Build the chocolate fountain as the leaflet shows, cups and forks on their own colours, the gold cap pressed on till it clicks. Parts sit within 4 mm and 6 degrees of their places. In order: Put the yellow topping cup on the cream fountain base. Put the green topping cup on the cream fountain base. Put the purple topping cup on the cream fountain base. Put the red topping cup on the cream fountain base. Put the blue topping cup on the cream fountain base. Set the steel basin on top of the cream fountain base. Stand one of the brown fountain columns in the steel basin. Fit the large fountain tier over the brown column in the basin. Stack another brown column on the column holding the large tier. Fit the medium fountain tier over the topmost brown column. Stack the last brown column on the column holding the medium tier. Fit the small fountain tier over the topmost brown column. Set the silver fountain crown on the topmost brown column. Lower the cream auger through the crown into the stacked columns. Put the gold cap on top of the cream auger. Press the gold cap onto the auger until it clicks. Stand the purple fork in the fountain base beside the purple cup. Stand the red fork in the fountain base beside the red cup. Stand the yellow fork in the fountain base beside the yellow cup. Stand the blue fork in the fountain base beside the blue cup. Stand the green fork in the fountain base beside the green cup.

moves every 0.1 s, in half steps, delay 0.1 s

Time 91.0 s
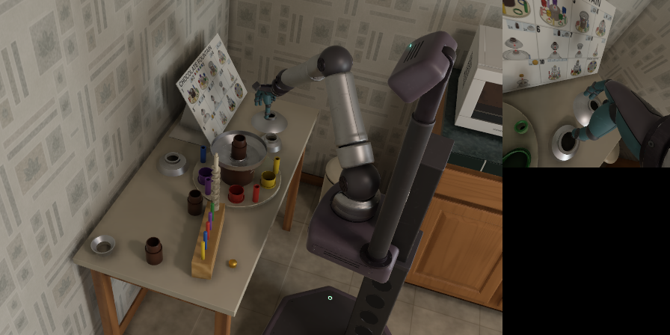C542 R537815685493600498466500594075t515502624i524592625m507592625r490540566l479539559e579706596

R542546613504494490500
R539548604503494492500
R535552591505494493500
R526554563
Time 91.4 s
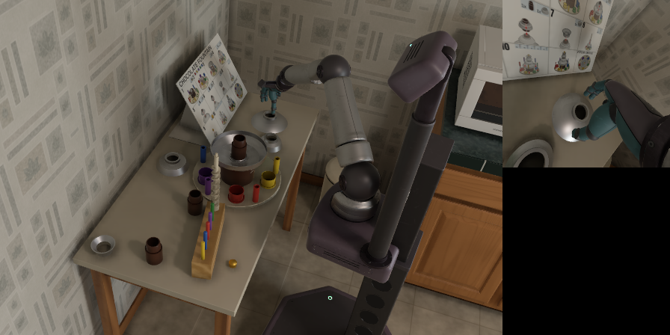C542 R544824704498600499462500593075t515502624i524592625m507592625r490540566l479539559e582721609

R514552535
R506536511
hold
R500502498
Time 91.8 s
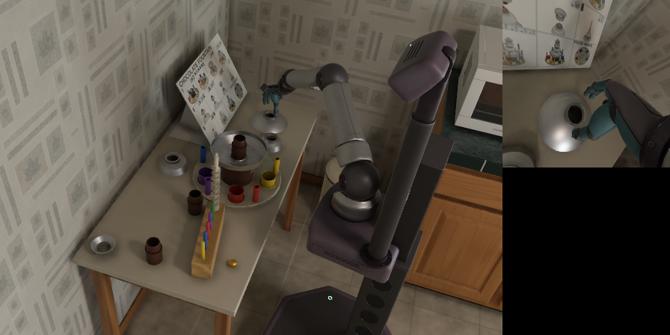C542 R546832711500600500461500592075t515502624i524592625m507592625r490540566l479539559e584733615

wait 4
R501496496
hold
R499496496
hold
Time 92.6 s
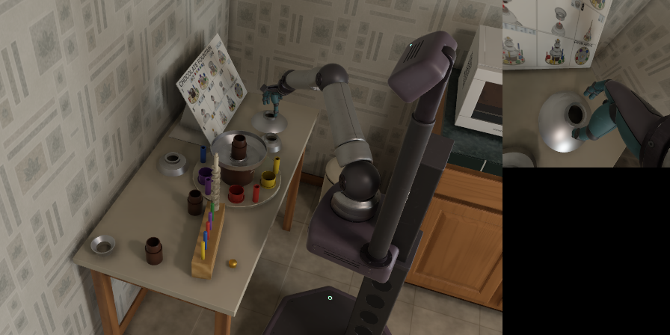C542 R546832711500600501461499592075t515502624i524592625m507592625r490540566l479539559e583733615

hold
hold
R503512496
R503526496
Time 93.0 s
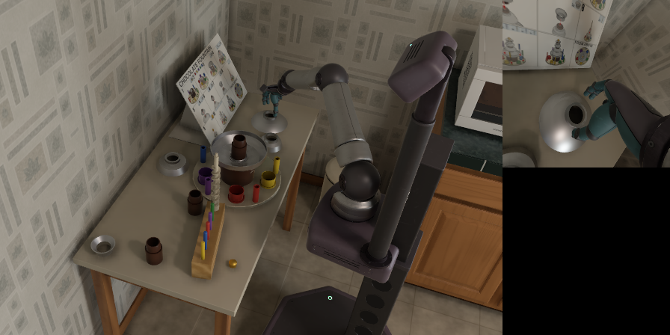C542 R546832710500600501461499592075t515502624i524592625m507592625r490540566l479539559e583732615

R503536496
R500534498498500498500
R500522498
R500512498
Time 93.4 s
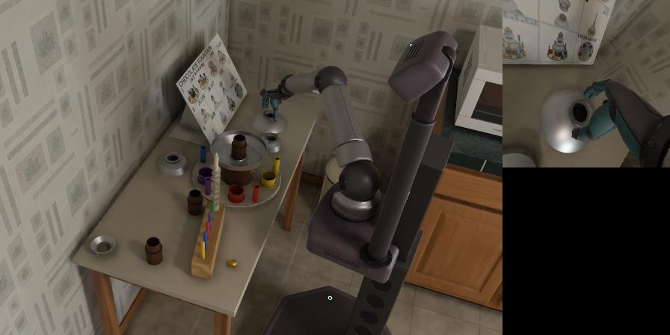C542 R546838710500600500461500592075t515502624i524592625m507592625r490540566l479539559e583736616

hold
hold
R500498498t500505500i500495500m500495500
hold
Ri500495500m500495500
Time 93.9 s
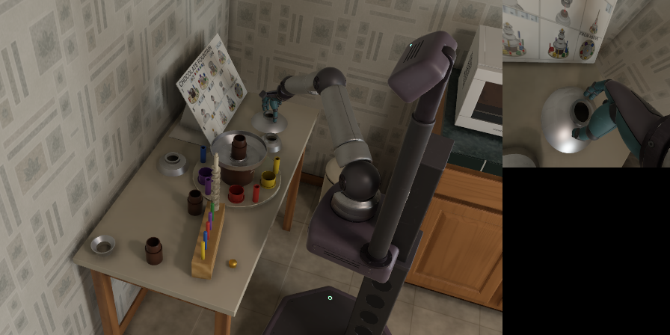C542 R546839710501600500461501592071t515504625i524590625m507590625r490540566l479539559e582737617

Rt500504500i500495500m500495500
Rt499504500i500495500m500495500
Rt499504500i500495500m500495500
Rt500504500i500495500m500495500
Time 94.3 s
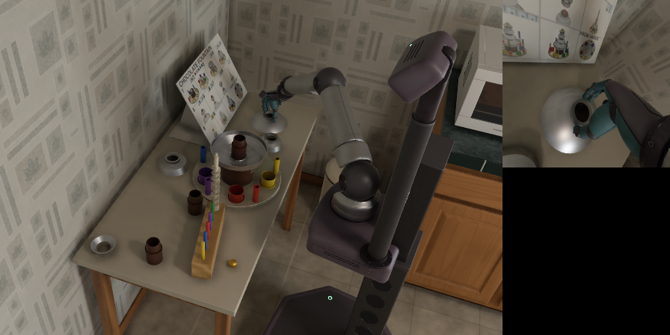C542 R546839710501600500461501592060t515509624i524583625m507584625r490540566l479539559e582737617

Rt500504500i500495500m500495500
Rt500504500i500495500m500495500
Rt500499500i500499500m500499500
Rt501510499i499496499m500496499r500500499l500501499
Rt501522497i499491499m499491498r500500497l500500498
Rt502531494i499486498m499487497l501500497
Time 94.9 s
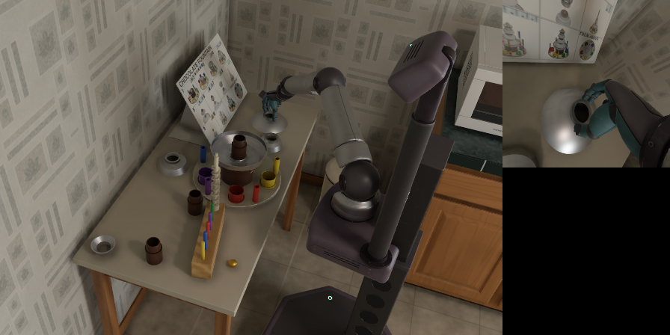C542 R546839710501600500461501592052t515512624i524579625m507579625r490540566l479539559e582737617

Ri499486498r500500497l501500497
Rt502530493i498483497m500485496r500500497
Rt502529494r500500497l500500498
Rr500500497l500500498
Rr500500497l500500498
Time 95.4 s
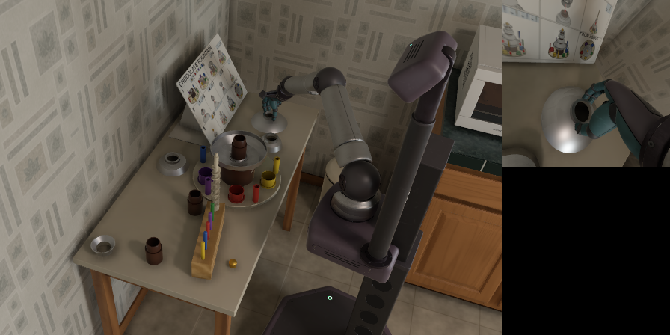C542 R546839710501600500461500592049t515514624i524578625m506578625r490540561l479539555e582737617

R501494496
R501476496r500501498l500501498
R501450494
R498418489
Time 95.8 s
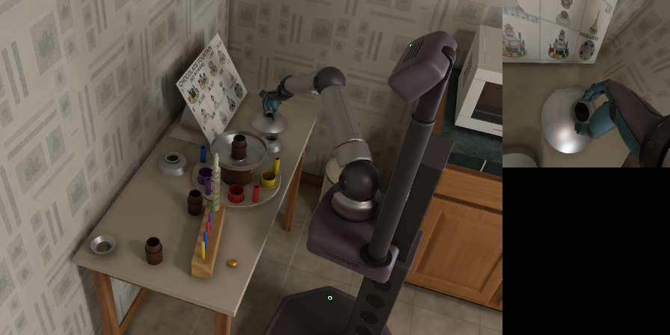C542 R546836710501600500461500592049t515514624i524578625m506578625r490541558l479540552e582735616

R494398477r499501498l500501499
R485386457
R478388436500496500500
R470402414500490500500r500502499l500501499
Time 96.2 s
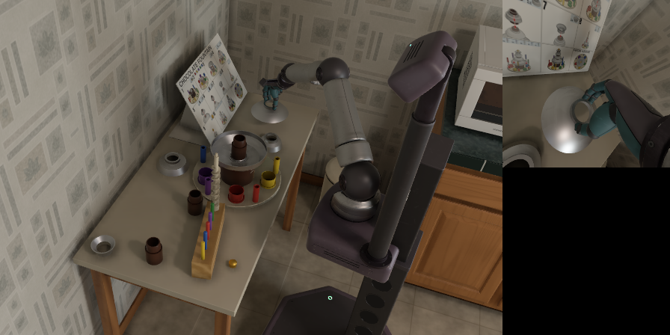C542 R545821706501600500461500592049t515514624i524578625m506578625r490541556l478541551e582725611

R464418399500484500500
R460432388500484500500
R457440383500484500500
R457444379500486500500
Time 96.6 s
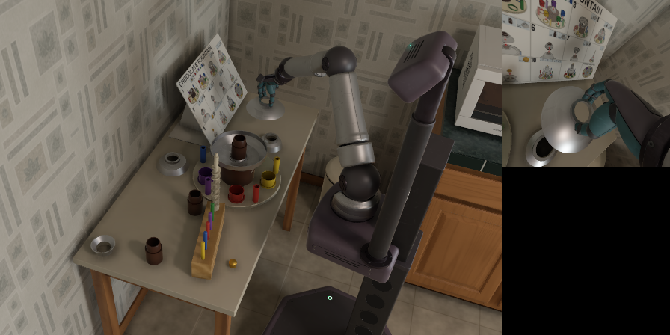C542 R538807689501600501454500589049t515514624i524578625m506578625r490543556l478542551e583708599

R457446379500486502500
R457444379498486502500
R457446379498486500500
R456446379498486500500
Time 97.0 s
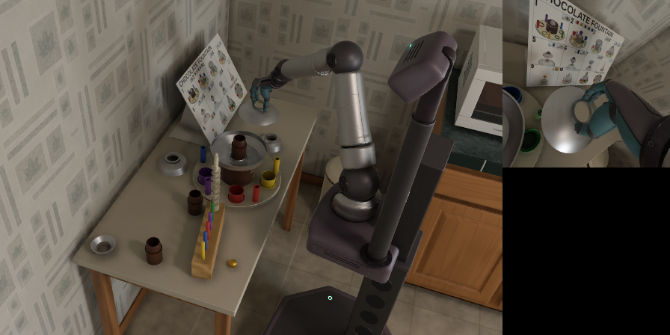C542 R531798668500600501447499585049t515514624i524578625m506578625r490543556l478542551e583696585

R457446379500486500500
R457446381500486500500
R457446381500486500500
R457448379498484500500
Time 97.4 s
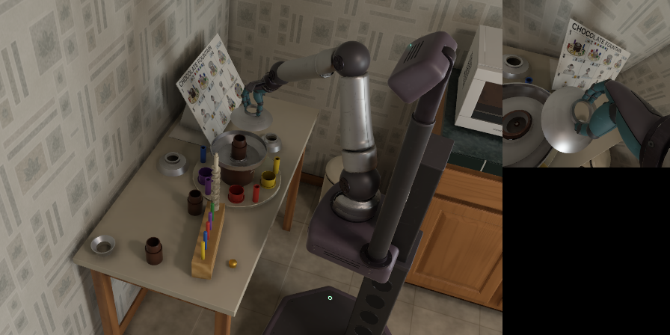C542 R523789648500600501440499580049t515514624i524578625m506578625r490543556l478542551e584687569

R457456381498484500500
R463490392500486500500
R468526411500490500500
R479554442
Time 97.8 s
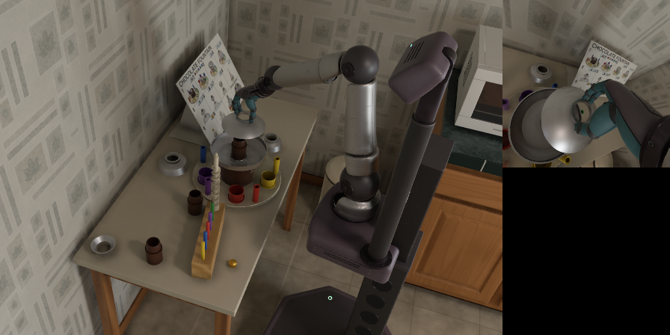C542 R516783628500600501433499574049t515514624i524578625m506578625r490543556l478542551e587683556

R489558470
R498542489
hold
hold
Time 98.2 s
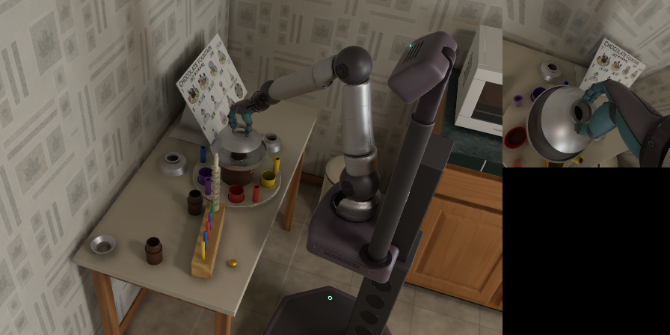C542 R514793622500600501432500573049t515514624i524578625m506578625r490543556l478542551e582683556

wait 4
R502498500
R504500503
hold
hold
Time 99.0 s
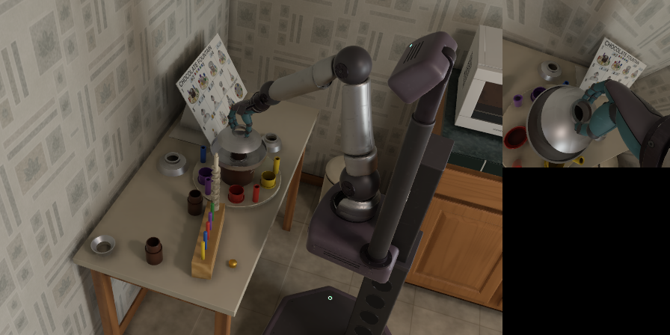C542 R514793623500600501432500573049t515514624i524578625m506578625r490543556l478542551e582684557

hold
R502510498
R502522500
R500532500
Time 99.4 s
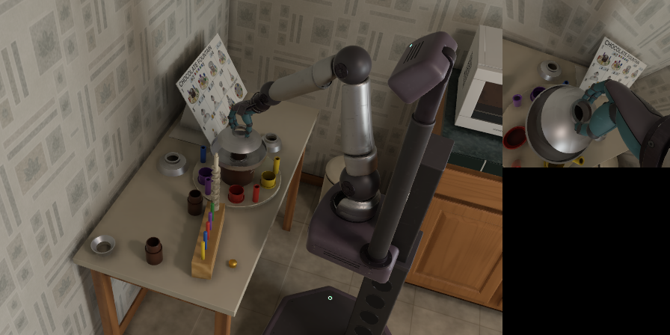C542 R514794623500600501432500573049t515514624i524578625m506578625r490543556l478542551e582684557

R500536500
R500536498
R502536498
R502536500
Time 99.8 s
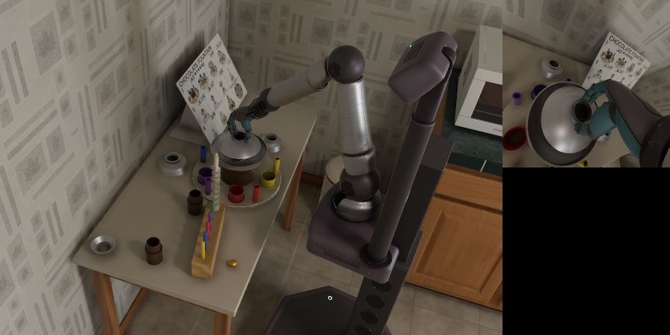C542 R514800623500600501432500573049t515514624i524578625m506578625r490543556l478542551e579685560

R502534500
R502524500
hold
hold
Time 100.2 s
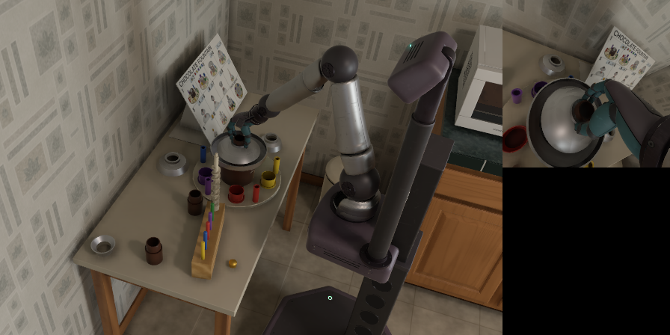C542 R514805623500600501432500573049t515513624i524578625m506577625r490543556l478542551e575687563

hold
Rt501515498i499492499m500493499
Rt501500500i500499500m500499500
Rt500498500i500502500m500502500
Rt500496500i500504500m500504500
Rt500491500i500511500m500511500r500499502l500499501
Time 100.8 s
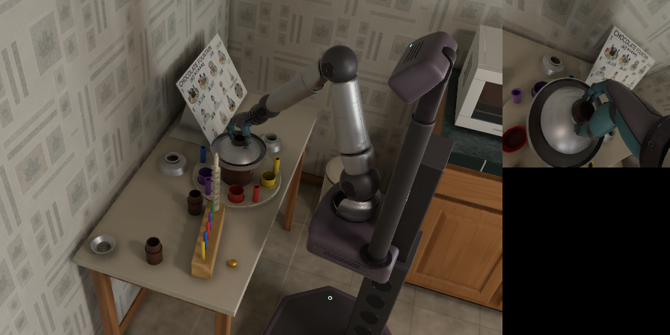C542 R514805623500600501432500573053t515511624i524580625m506579625r490543556l478542551e575687563

Rt500491500i500511500m500511500r500497503l501497503
Rt500495500i500507500m500507500r500499505l500499504
Ri500501500r500499503l500499503
Rt500501500r500501505l501499506
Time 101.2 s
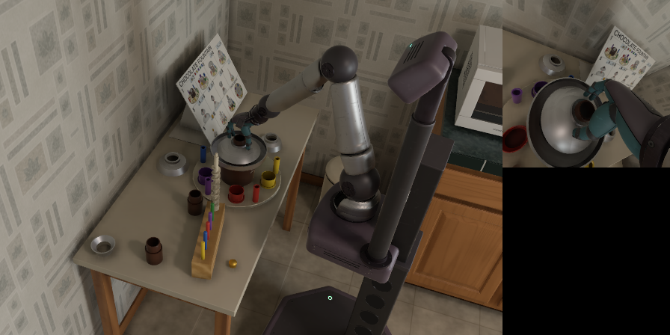C542 R514806623500600501432500573072t514503624i524590625m506589625r490541560l478540554e575687563

Rr500499505
Rr500499505
Rt501501500
hold
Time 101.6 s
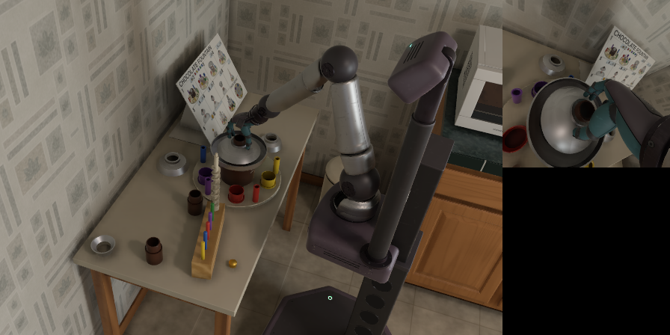C542 R514806623500600501432500573071t515504624i524589626m506589625r490540566l479539559e575687563

hold
R502478498
R499460496500500498500t500499500i500501500m500501500
R489456484503504496500
R475466469506506491500
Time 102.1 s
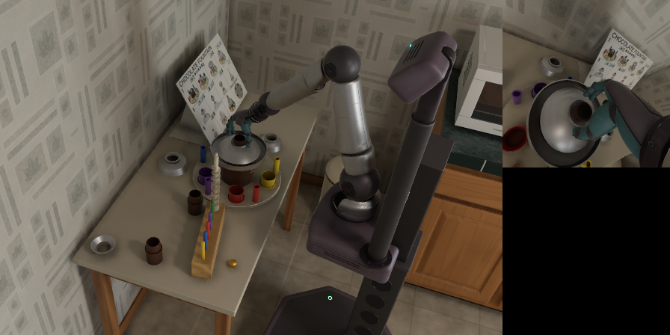C542 R514802623501600501432500573071t515504624i524590626m506590625r490540566l479539559e576686561

R465478458506508489500e452498423
R456482446509512485500e447504418
R453488439511514484500e447510420
R446492434513514482500e445516418
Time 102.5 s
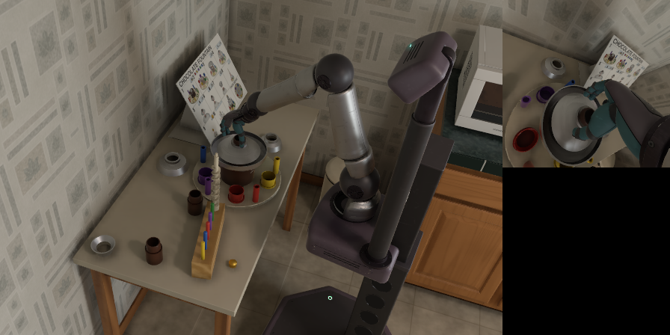C542 R508798615508600504436502577071t515504624i524590626m506590625r490540566l479539559e570686549

R436492422516516478500e439526415
R424492410516520474500
R417494401519522471500
R418500399519524471500
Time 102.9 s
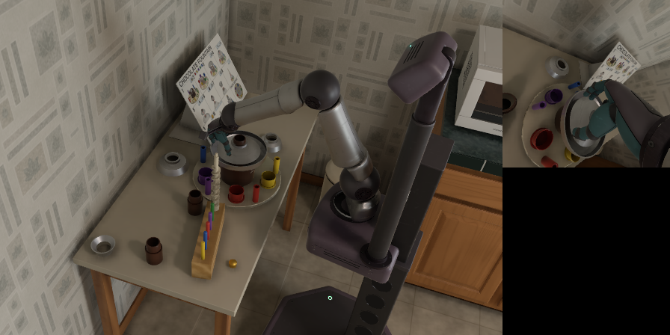C542 R497797602522597512445503583071t515504624i524590626m506590625r490540566l479539559e560689534

R426510408521524469500
R436522422519524469500
R445544432515520474500
R450568437509512483500
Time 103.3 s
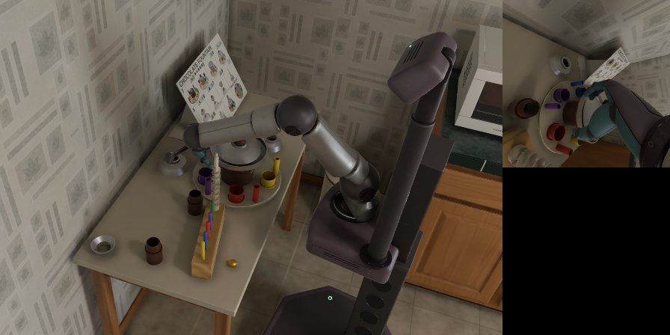C542 R484798587541589519458501591071t515504624i524590626m506590625r490540566l479539559e546700522

R462590449
R474602463
R489596482
R495582491
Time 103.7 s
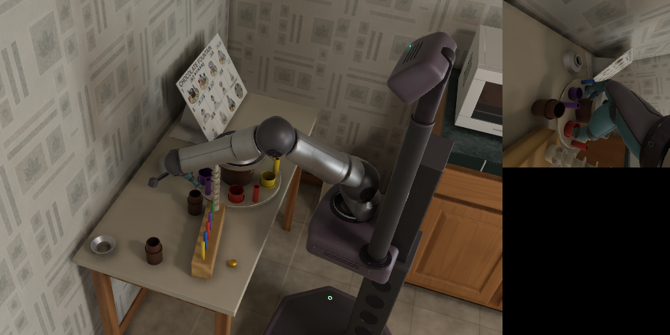C542 R478814578547586520461500592071t515504624i524590626m506590625r490540566l479539559e534714516

R502552498
hold
hold
hold
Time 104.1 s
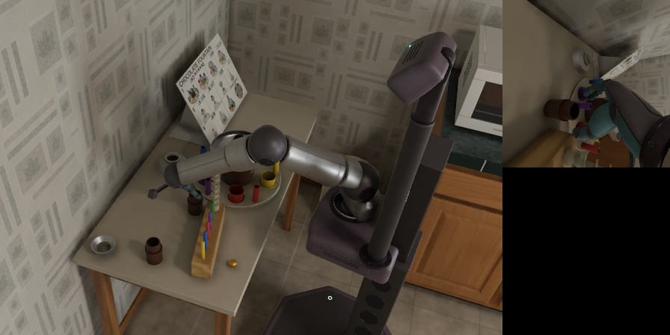C542 R477822578546586520461500592071t515504624i524590626m506590625r490540566l479539559e530720515

R502498502
hold
R502506502
R502524500
R502542500500502500500
R502556502
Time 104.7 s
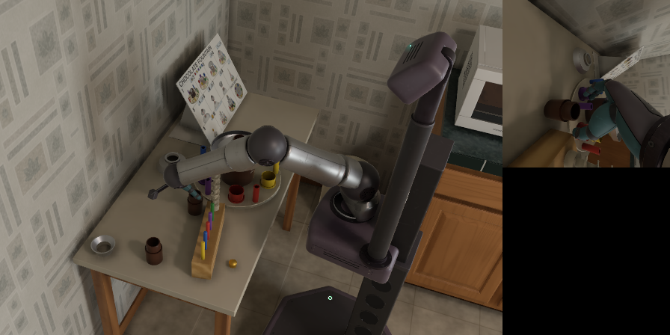C542 R477825578546586520461500592071t515504624i524590626m506590625r490540566l479539559e529722515

R502560502
R504558503500500502500
R504548501
R502530500
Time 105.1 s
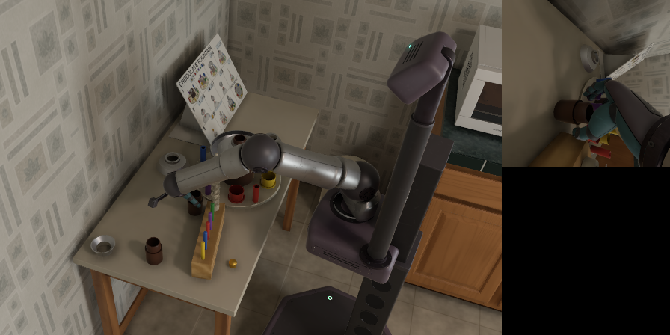C542 R477834578547586519462500592071t515504624i524590626m506590625r490540566l479539559e526728515

R502516500
R502504500
hold
Rt500503500i500497500m500496500
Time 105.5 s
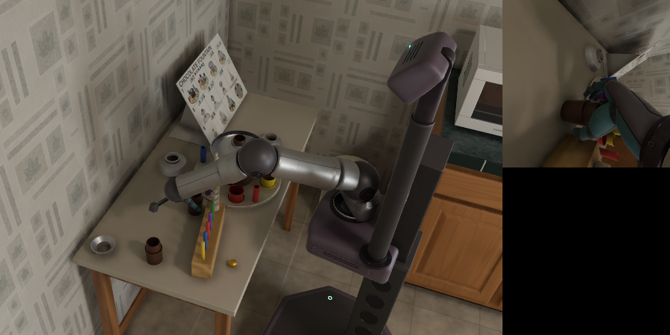C542 R477838578546587519462500592071t515504624i524590626m506590625r490540566l479539559e524731515

Rt500505500i500496500m500495500
Ri500495500
Rt500504500i500495500m501495500
Rt500504500i500495500m501495500
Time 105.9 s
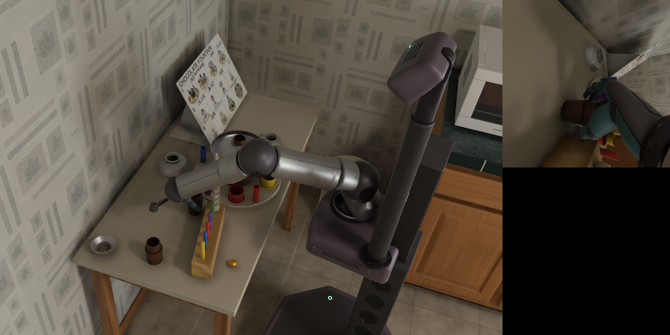C542 R477838578546587519462500592063t515508624i524586626m506586625r490540566l479539559e524730515

Rt500504500i500495500m500495500
Rt500504500i500495500m500495500
Rt500504500i500495500m500495500
Rt500504500i500495500m500495500
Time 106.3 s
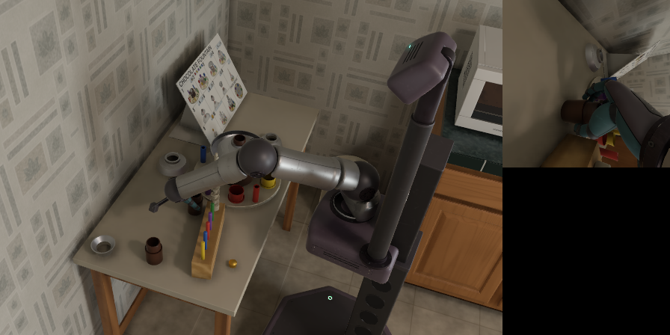C542 R477838578546587519462500592052t515512624i524579626m506579625r490540566l479539559e524730515

Rt500504500i500495500m500495500
Rt500502500i500499500m500499500
Rt500510499i499496499m500496499r500500499l500501499
Rt501518498i499493499m500493498r500500497l500500498
Rt501522496i499491498m500491497l501500497
Rr500500497l501500497
Rt501521496i499488498m499489497r500500497
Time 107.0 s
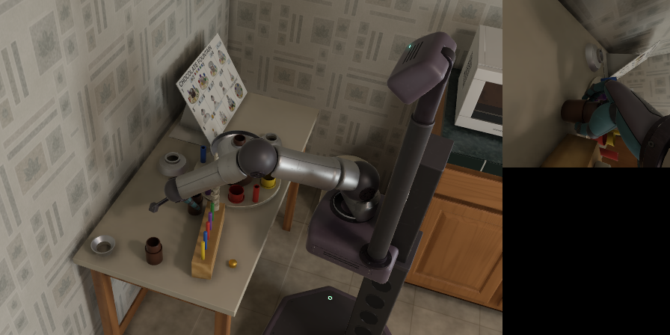C542 R477838578546587519462500592047t515515624i524576625m507577625r490540564l479539557e524730515

Rm499488497r500500497l500500498
Rr500500497l500500498
hold
Rr500501497l500501498
hold
R502480500
R502458500r499501498l500501499
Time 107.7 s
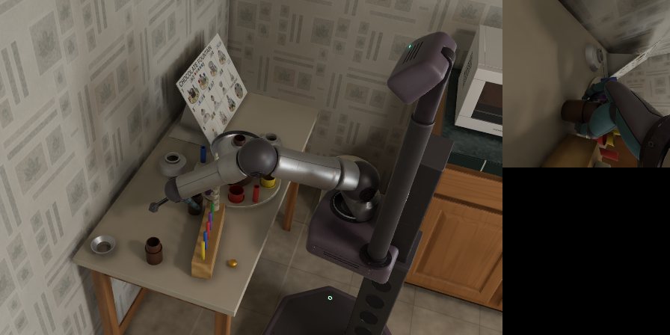C542 R477838578546587519462500592046t515515624i524576625m506576625r490541558l479540553e524730515

R506424503
R509398508
R515380517r500502499l500501499
R524372528
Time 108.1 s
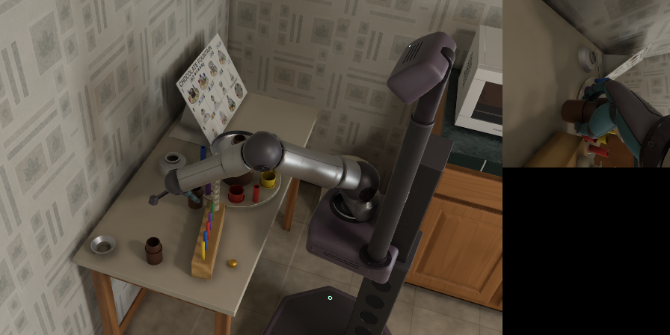C542 R478825578546587519461500592046t515515624i524576625m506576625r490541556l478541552e530720515

R537374543500496500500
R550380555500490500500
R561394569500484500500
R570410579500476500500
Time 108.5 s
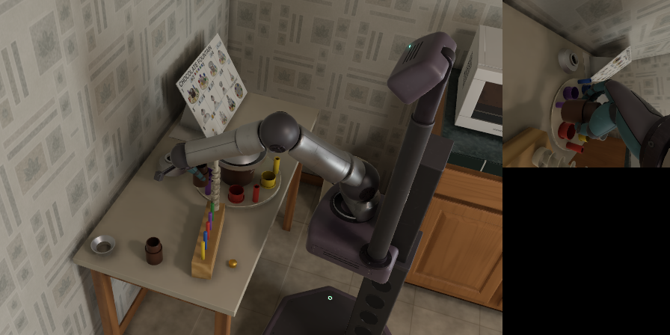C542 R483806585545587520459500591046t515515624i524576625m506576625r490543556l478542551e538709518

R576424588500474500500
R582436593500474500500
R585444597500476500500
R587450600500476500500
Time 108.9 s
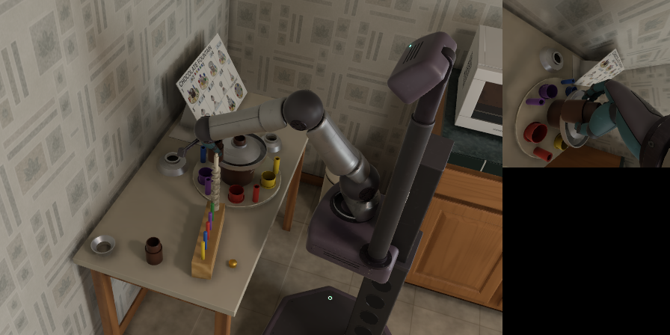C542 R495792599542587526447500585046t515515624i524576625m506576625r490543556l478542551e552696524

R583454595500476500500
R578462588500476500500
R560486567500482500500
R539516545
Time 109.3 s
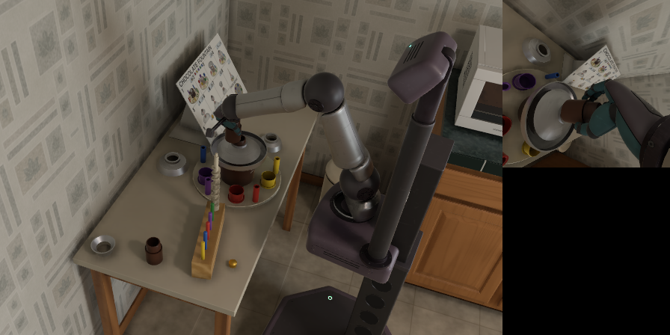C542 R508784616538587532435500576046t515515624i524576625m506576625r490543556l478542551e564688532

R519526521
R509520510
hold
hold
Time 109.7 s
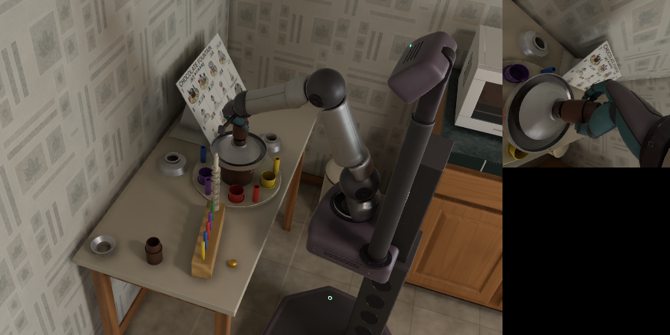C542 R513787622537587533432501573046t515515624i524576625m506576625r490543556l478542551e563688534

hold
R500506500500500502500
R500514500
R500522502
